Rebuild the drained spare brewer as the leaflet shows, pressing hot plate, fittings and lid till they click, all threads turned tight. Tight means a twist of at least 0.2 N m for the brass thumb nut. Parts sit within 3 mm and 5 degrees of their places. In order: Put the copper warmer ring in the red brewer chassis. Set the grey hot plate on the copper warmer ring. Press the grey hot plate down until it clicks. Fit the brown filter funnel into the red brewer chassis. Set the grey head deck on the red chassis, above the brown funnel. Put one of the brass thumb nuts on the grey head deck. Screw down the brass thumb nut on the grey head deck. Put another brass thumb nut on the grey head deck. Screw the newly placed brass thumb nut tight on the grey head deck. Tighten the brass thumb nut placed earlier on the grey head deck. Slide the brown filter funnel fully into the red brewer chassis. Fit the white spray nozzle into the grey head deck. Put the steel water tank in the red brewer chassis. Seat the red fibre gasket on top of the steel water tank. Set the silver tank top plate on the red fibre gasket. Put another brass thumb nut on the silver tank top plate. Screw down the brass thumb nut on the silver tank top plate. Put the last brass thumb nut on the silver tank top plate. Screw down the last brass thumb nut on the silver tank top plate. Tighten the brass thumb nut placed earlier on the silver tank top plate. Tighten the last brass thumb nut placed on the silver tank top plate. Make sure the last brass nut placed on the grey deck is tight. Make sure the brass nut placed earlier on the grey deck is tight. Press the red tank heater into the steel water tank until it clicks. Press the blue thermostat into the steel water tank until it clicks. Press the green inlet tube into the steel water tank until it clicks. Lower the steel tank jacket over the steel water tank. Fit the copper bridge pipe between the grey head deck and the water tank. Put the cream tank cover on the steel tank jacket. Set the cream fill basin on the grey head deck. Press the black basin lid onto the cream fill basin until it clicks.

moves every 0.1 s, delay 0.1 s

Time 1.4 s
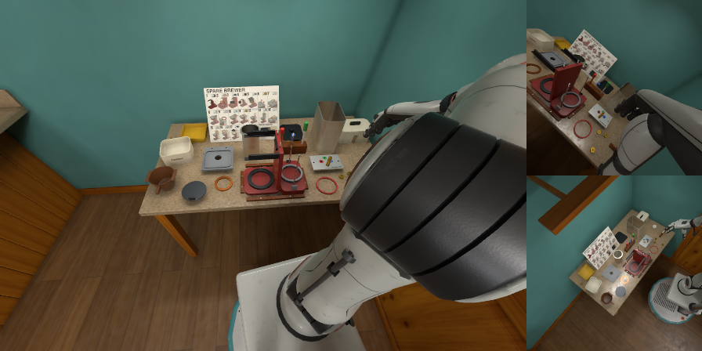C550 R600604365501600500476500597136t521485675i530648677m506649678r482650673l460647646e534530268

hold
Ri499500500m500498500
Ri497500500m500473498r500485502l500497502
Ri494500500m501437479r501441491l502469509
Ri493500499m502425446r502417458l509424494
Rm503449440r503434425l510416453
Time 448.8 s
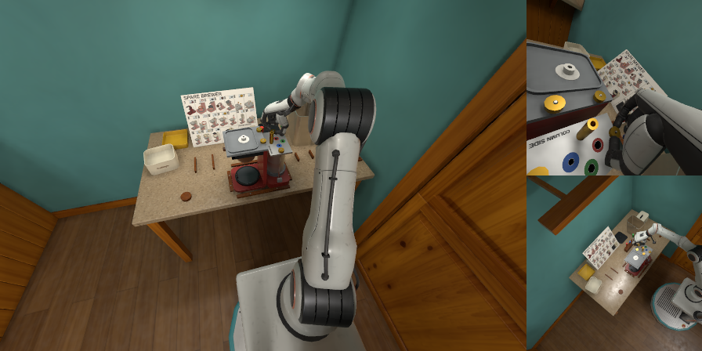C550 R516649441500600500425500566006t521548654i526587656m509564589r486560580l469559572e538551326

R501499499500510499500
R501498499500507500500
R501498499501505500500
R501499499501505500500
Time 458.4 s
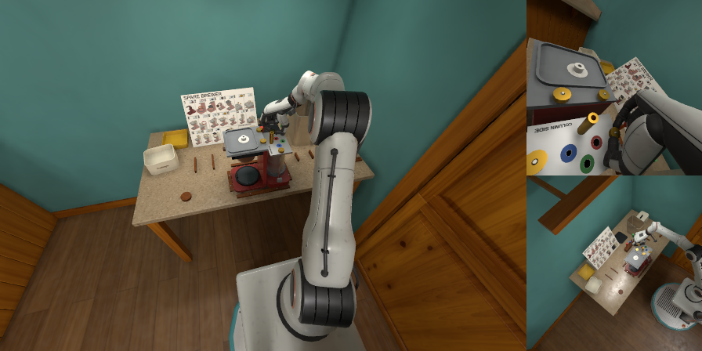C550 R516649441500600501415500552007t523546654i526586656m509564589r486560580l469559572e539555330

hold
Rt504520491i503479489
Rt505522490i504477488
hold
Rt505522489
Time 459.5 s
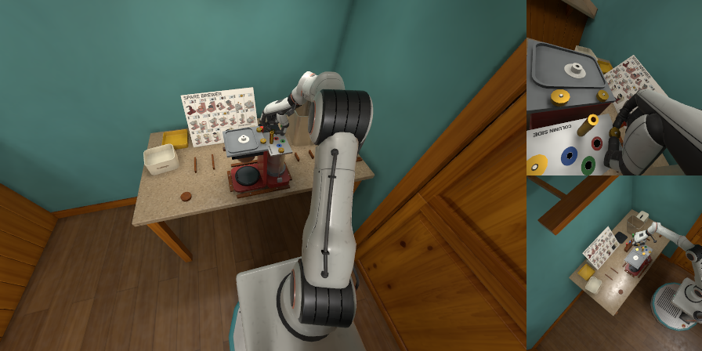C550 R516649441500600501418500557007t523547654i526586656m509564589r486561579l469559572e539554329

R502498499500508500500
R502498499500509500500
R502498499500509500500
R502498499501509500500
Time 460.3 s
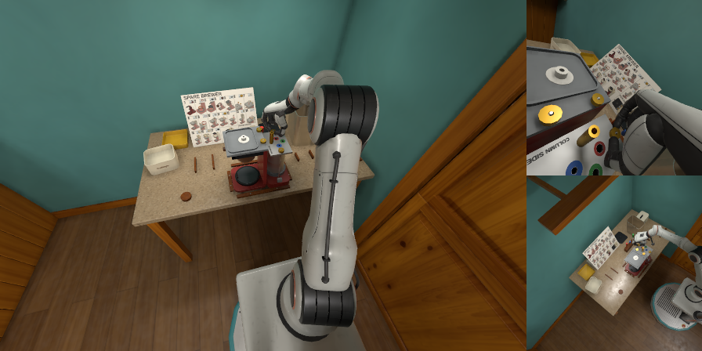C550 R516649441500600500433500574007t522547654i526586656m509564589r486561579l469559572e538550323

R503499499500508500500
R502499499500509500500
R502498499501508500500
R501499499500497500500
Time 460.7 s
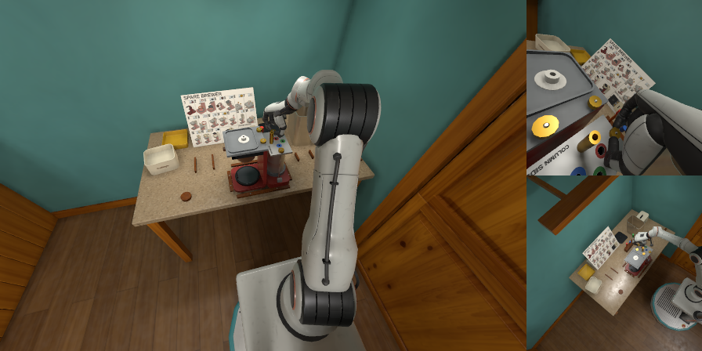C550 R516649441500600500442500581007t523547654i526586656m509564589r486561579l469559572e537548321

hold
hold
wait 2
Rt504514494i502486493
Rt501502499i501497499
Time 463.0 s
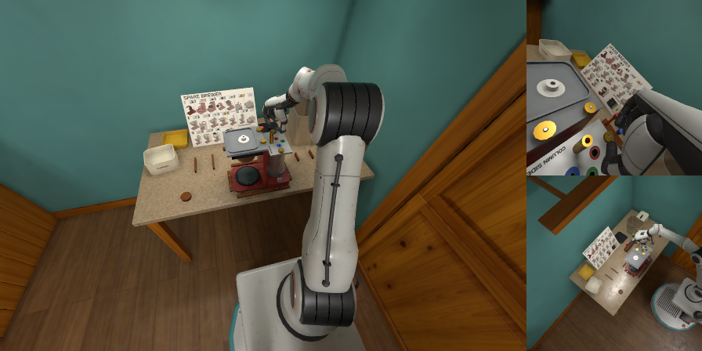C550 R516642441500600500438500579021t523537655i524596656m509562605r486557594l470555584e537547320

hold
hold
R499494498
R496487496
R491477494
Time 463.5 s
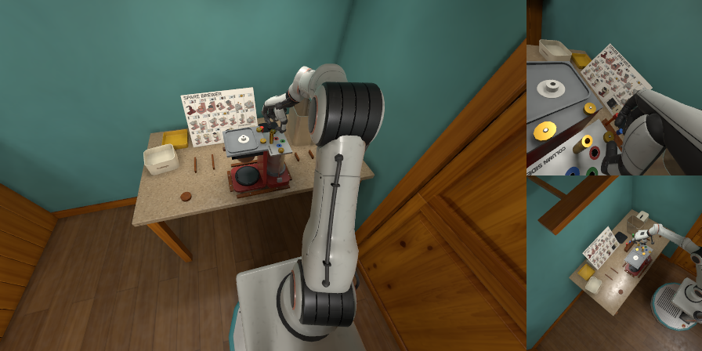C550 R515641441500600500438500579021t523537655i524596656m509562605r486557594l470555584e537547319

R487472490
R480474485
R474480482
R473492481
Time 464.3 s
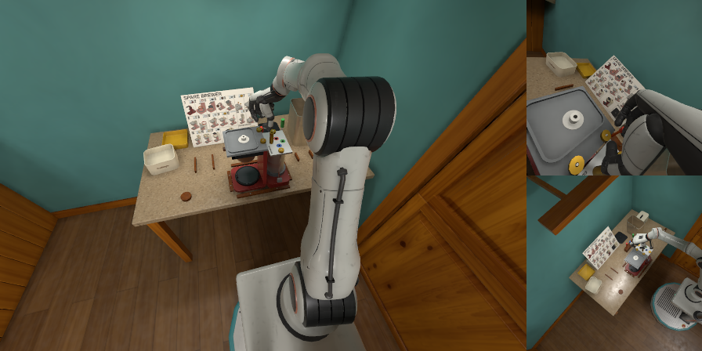C550 R500630431500600501439499579021t523537655i524596656m509562605r486557594l470555584e532540308

hold
R501499499
hold
hold
hold
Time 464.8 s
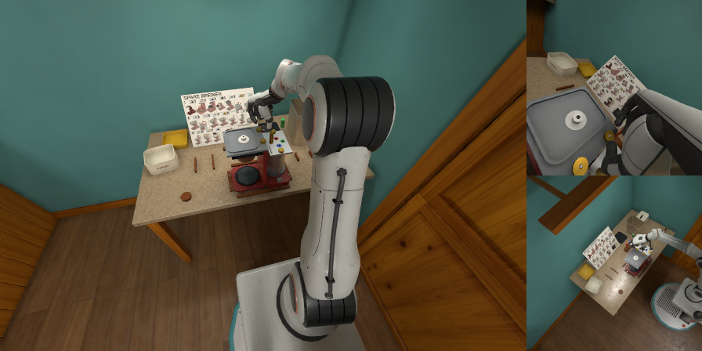C550 R499631430500600500439500579021t523537655i524596656m509562605r486557594l470555584e532540308

R501504499
R501509499500500499500
R501513498
R500511498
R500506499
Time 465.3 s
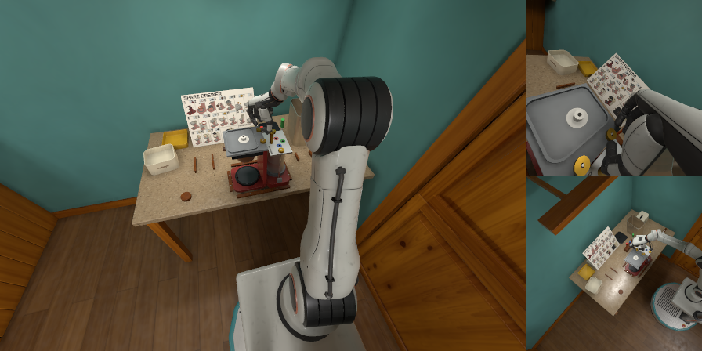C550 R499635430500600500439500579021t523537655i524596656m509562605r486557594l470555584e532540309

R500501499
hold
hold
hold
R501500499
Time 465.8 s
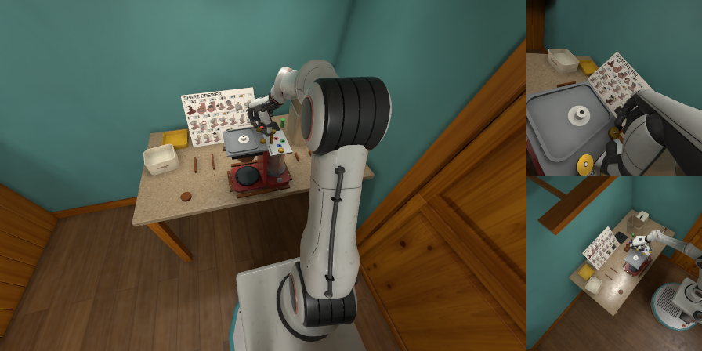C550 R499637430500600500439500579021t523537655i524596656m509562605r486557594l470555584e531540309

R501501499
R501502499
R500503500
R500503500
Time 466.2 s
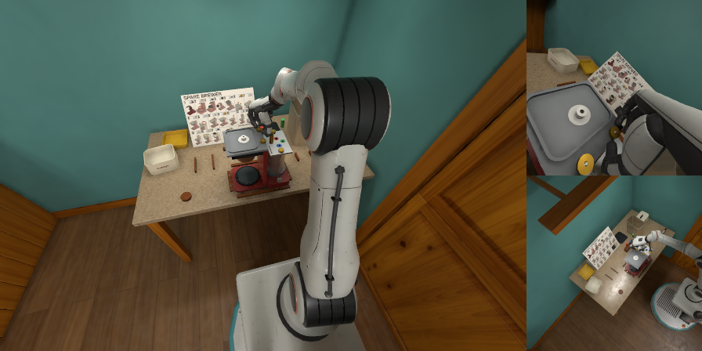C550 R499638430500600500439500579021t523537655i524596656m509562605r486557594l470555584e531540310

R501499499
R501498498
hold
hold
hold
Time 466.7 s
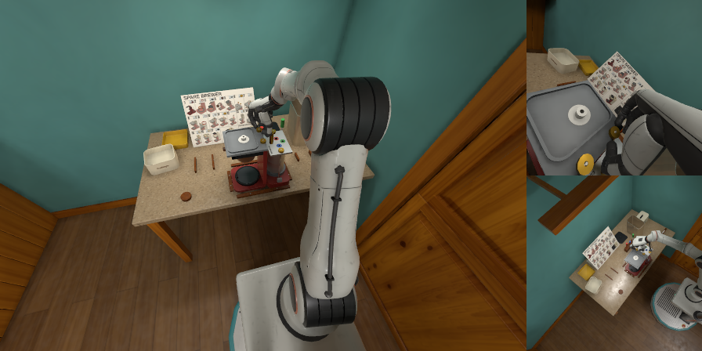C550 R499638430500600500439500579020t523537655i524596656m509562605r486557594l470555584e531540310

hold
Rt501503500i501496500
Rt501505500i501495500
Ri501495500
Ri500495500
Rt500502500i500495500
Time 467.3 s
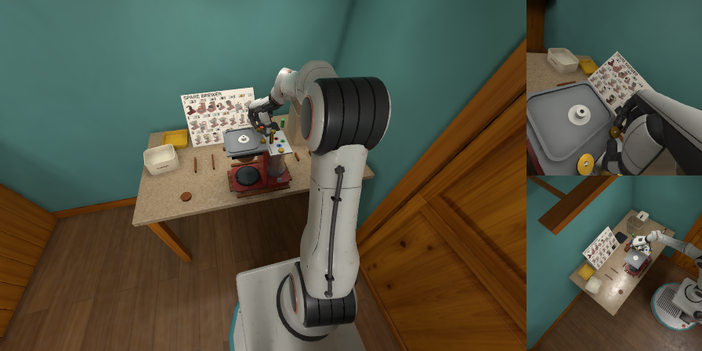C550 R499638430500600500439500579013t524542655i525591657m509562605r486557594l470555584e531540310

Rt500502500i499500500
Rt500503500i500501500
Rt500503500
Rt500504500
hold
Rt500500499i500498499
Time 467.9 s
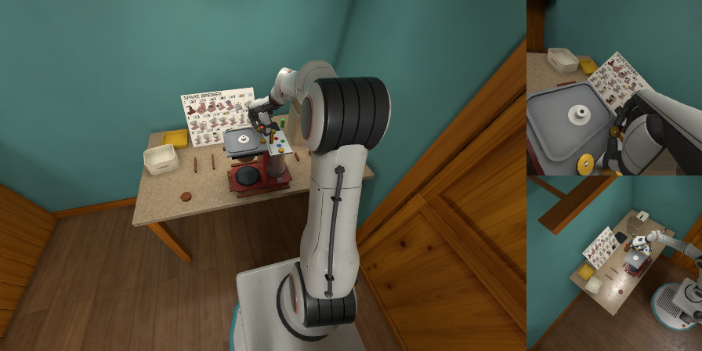C550 R499638430500600500439500579009t525546655i525590657m509562605r486557594l470555584e531540310

Rt501505497i501492497m500500497r500500497l500501498
Rt501510495i502487494m500499495r500500496l501500496
Rt501513494i502486493r500500496l501501496
Ri502488494m500500495r500500496l501501496
Rt502513495i503487495m500500495r500500496l501501496
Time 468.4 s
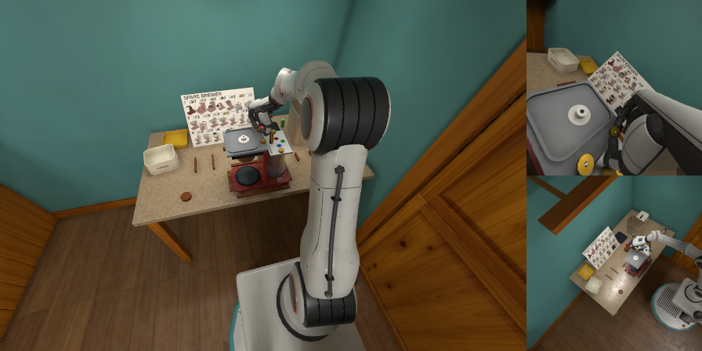C550 R499638430501600500439500579006t524548653i525587655m509561600r486557589l470556580e532540310

Ri502487495m500500496r500501496l500501497
Rm500500496r500501496l500501497
Ri502487494m500500496r499501496l500501497
R500499499500501500500m500500496r499501496l500501497
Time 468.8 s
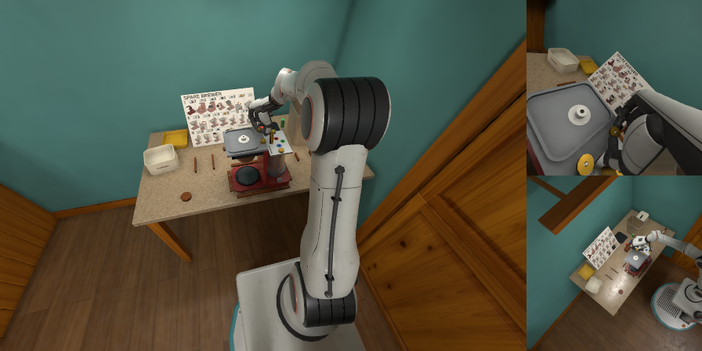C550 R499638430500600500439500579006t524548654i525587656m509562594r486558584l470558576e532540310

R500499499500503500500m500501497l500501497
R500498499500506500500m500501497r500502498
R500499499500507500500
R501499499500507500500m500502499r500502499
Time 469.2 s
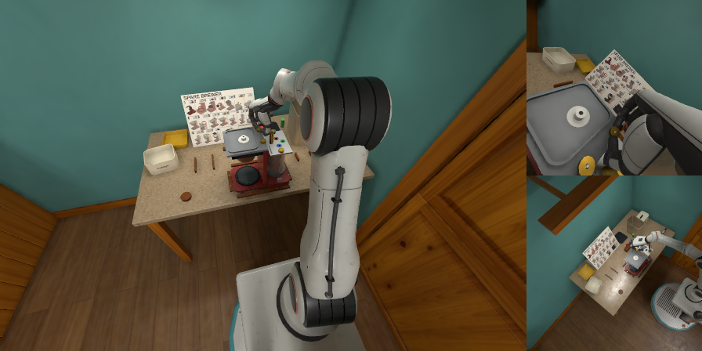C550 R499638430500600500444500583006t524548654i525587656m509563590r486559580l469559573e531540309

R501499499500507500500
R501499499500507499500
R501499499500498500500
hold
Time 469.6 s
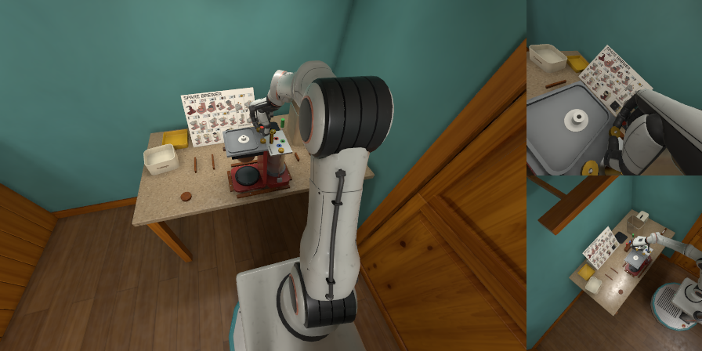C550 R499638430501600500451500587007t523548654i526587656m509564589r486561580l469559572e531539307

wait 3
Rt503516493i502485493
Rt504521490i504480490
Rt504522489i504479489
Rt504523489i503478489
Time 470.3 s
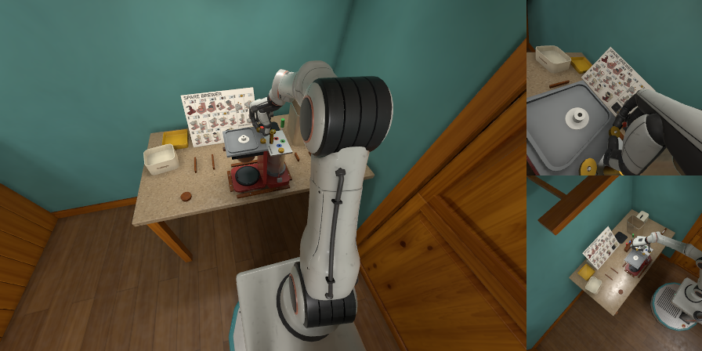C550 R500638430500600500447500585006t524548654i527587656m509564589r486561580l469559572e531540308

hold
hold
R501499499500501500500
R501499499500504500500
R500499499500507500500
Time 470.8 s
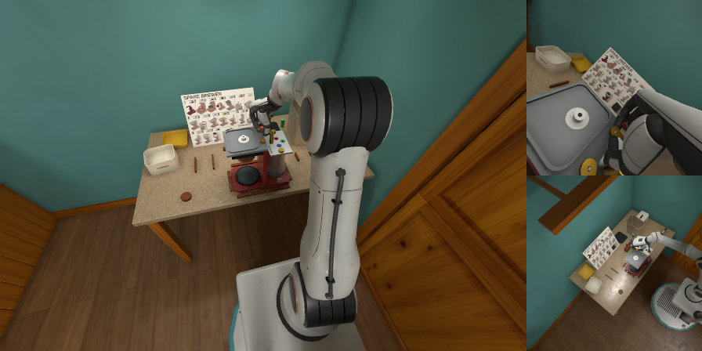C550 R499638430500600500448500585006t524548654i525587656m509564589r486561580l469559572e531539308

R501499499500508500500
R501499499500508500500
R501499499500508499500
R501499499500508499500
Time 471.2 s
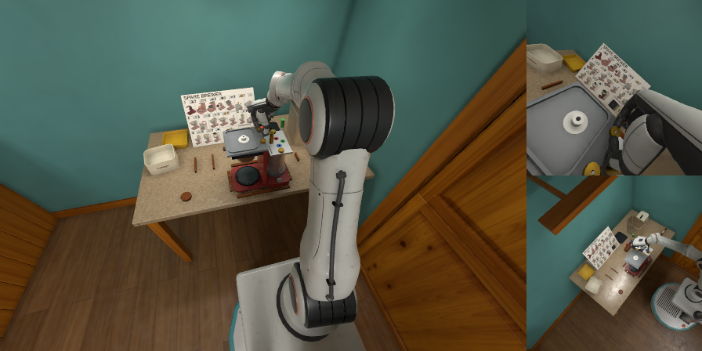C550 R499638430500600500457500590006t523548654i525587656m509564589r486561580l469559572e530539306

R501499499500508500500
R501499499500508500500
R502499499500509500500
R502499499500508499500
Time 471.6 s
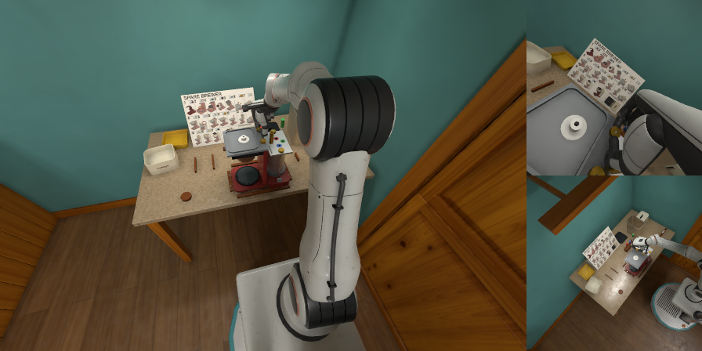C550 R499638430500600500467500595006t523548654i525587656m509564589r486561580l469559572e529538305

R501499499500506499500
R501499499500504500500
R502499499500503500500
R502499499500503500500
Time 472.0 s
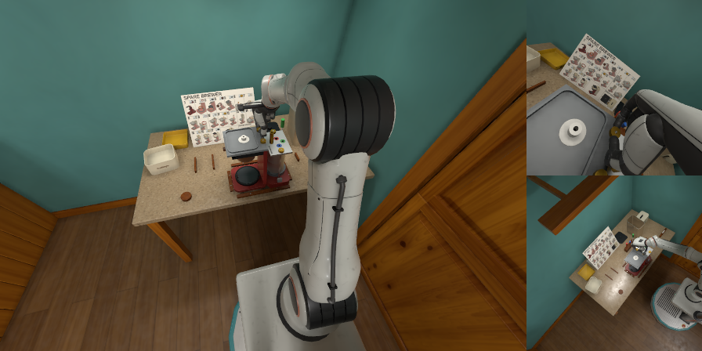C550 R499638430500600500476500597006t522548654i525587656m509564589r486561580l469559572e529538304

R502499499500504500500t507523489
R502499499500504500500
R502499499499503500500
R502499499499503500500
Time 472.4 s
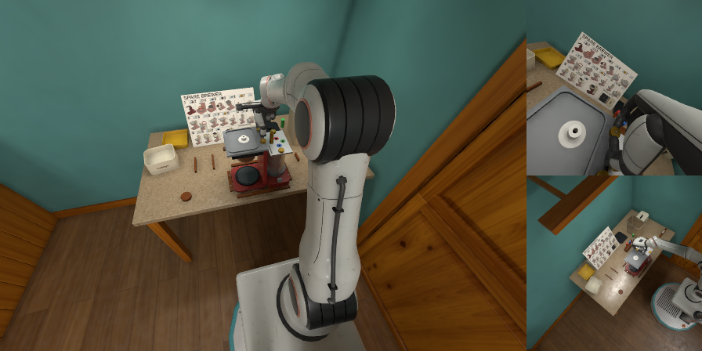C550 R499638430500600501480499598006t523548654i525587656m509564589r486561580l469559572e529537303

R501499499500500500500
hold
hold
hold
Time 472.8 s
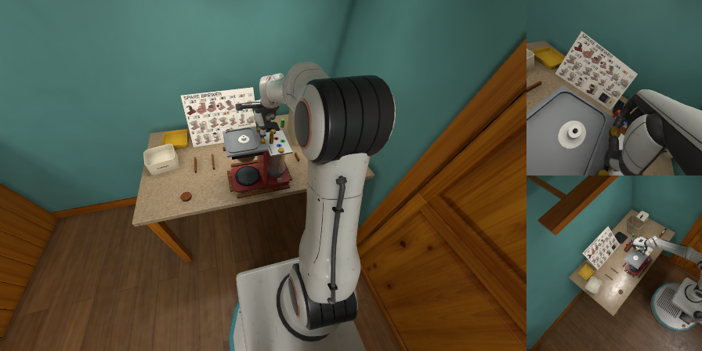C550 R499638430500600500480500598006t523548654i525587656m509564589r486561580l469559572e528538303

hold
Rt506522489i504479489
Rt503511496i502489496
Rt500499500i500499500
Ri500501500
Rt500499499i500501499
Rt501499499i500502499
Rt501497500i500502500
Rt501491502i499507500m500498506r500498505l501497503
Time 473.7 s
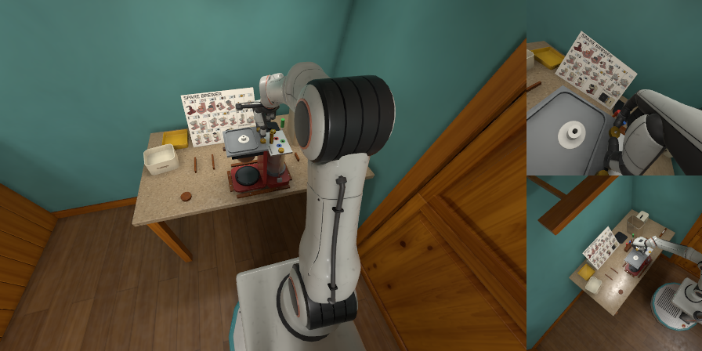C550 R499638430500600500480500598011t523545654i525590656m509564589r486561580l469559572e528538303

Rt500493501i499507500m500499508l501497508
Rm500500508r500496506
Rt500497500i499501500m500500508r500499508l500499503
Ri500499500m500499507l500500502
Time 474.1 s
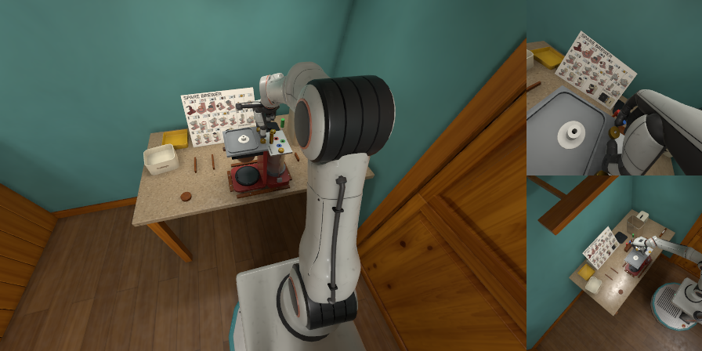C550 R499638430500600500480500598020t523539654i524597656m509563597r486558586l470556579e528538303

Rt501497500m500499505r500501505l500501504
R501498498t501496500
R500494498t501496501m500500501l501500503
R500489498m500500501r500500501
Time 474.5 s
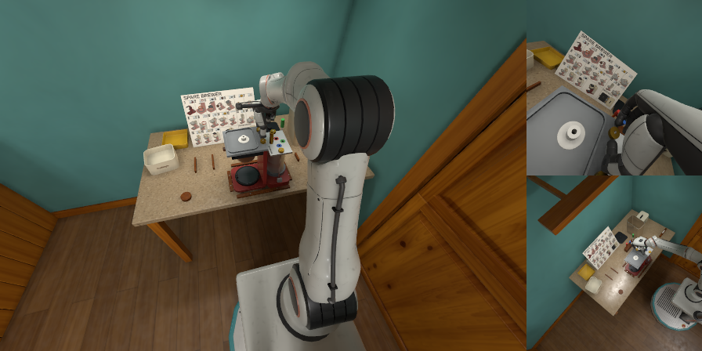C550 R499638430500600500480500598019t524539654i524596656m509562604r486558593l469556583e528538303

R500484499t500499501
R501484500t500501500
R501487499
R500492499
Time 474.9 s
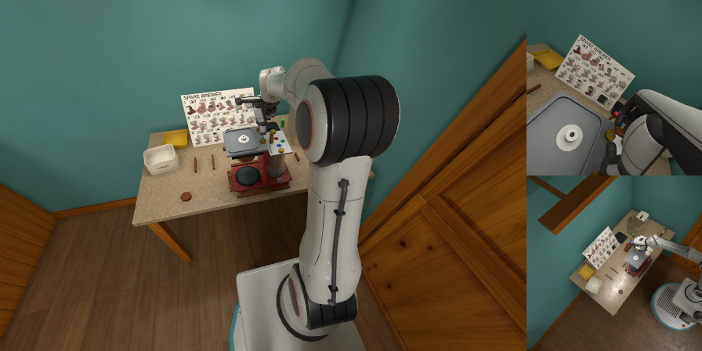C550 R499632430500600500480500598022t524536655i524596656m509562605r486558594l470556584e529537302

R500496499
hold
Rt499501500
hold
R501498497500499500500
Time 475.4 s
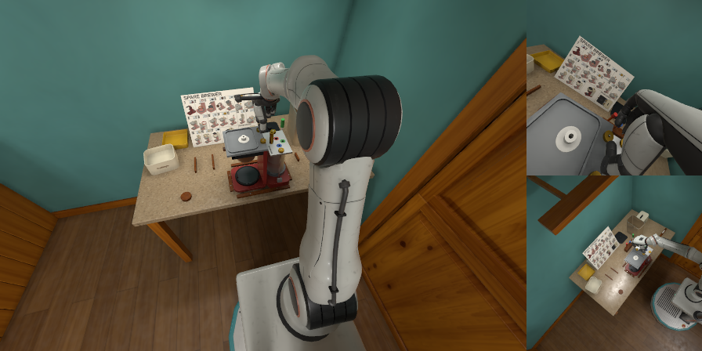C550 R499630430500600500480500598021t524537655i524596656m509562605r486558594l470556584e529537301

R502498495500497500500
R503497490500495500500
R504497485500492500500
R506495480500488501500
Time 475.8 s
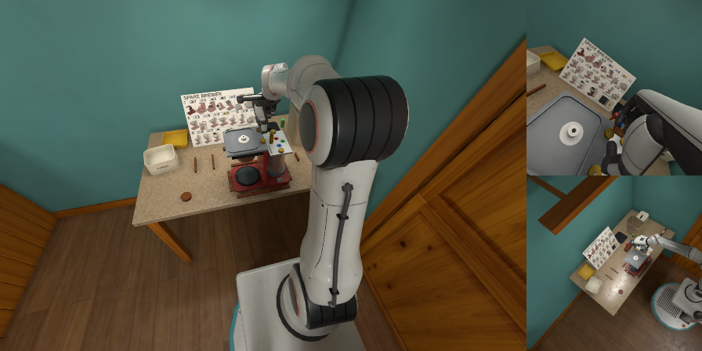C550 R500630427500600500475500597021t524537655i524596656m509562605r486558594l470556584e529536299

R507494476500486501500
R507495475500485501500
R506498475500485500500
R505501479499487500500
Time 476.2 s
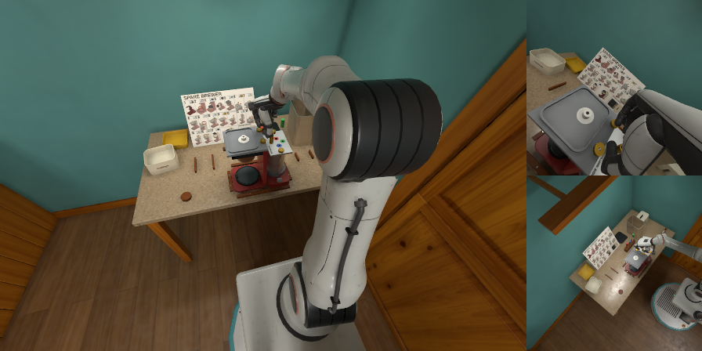C550 R502628417500600501455499589021t524537655i524596656m509562605r486558594l470556584e532533293

R504504483499490501500
R503506489499494501500
R503507493499497500500
R502504497
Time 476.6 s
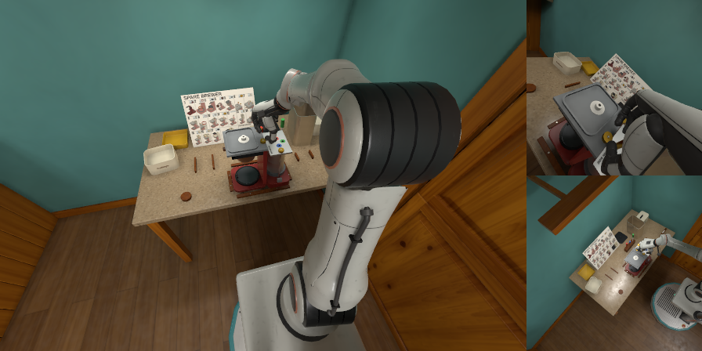C550 R504630411500600501444499583021t524537655i524596656m509562605r486558594l470556584e533533289

hold
hold
R500500499
R500505499
R500511499
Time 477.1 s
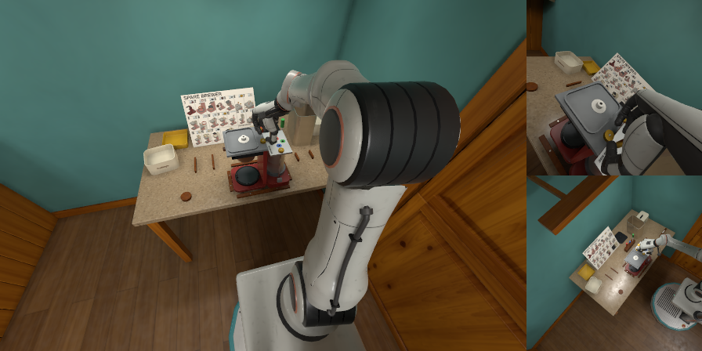C550 R504631411500600500444500583021t524537655i524596656m509562605r486558594l470556584e533533289

R500514498
R501513498500500499500
R501507499
hold
